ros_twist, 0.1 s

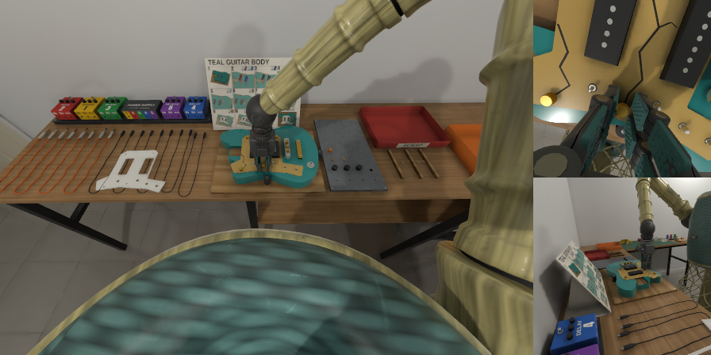R 567 75 81, 0 0 -100, 13 -99 0, 19. Base. Head 7 55. Camera 122 8 635, 57 7 -82, 12 -99 0

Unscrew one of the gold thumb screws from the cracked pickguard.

twist: {linear: {x: 0.000, y: 0.000, z: 0.000}, angular: {x: 0.00, y: 0.00, z: -2.22}}
gripper: {position: 0.019}
cmd_vel: {linear: {x: 0.000, y: 0.000}, angular: {z: 0.00}}
head: {pan: 0.00, tilt: 0.00}
